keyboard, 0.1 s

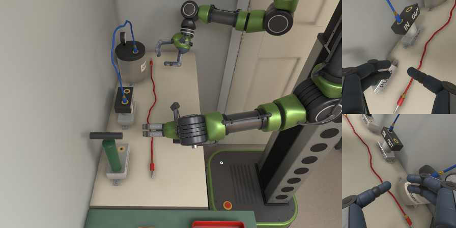R -45 673 893, -76 45 -46, -64 -63 44, 30, tips 0 -24 130, 12 23 130, -12 23 130. L -69 697 540, -75 52 40, 66 58 48, 31, tips 0 24 130, 12 -23 130, -12 -23 130. Base. Camera 1662, 0 75 66, 100 0 0

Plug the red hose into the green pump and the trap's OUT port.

R> a1 f5 s2 i3 q1 l2 L> d3 f3 s8 k3 e1 l2
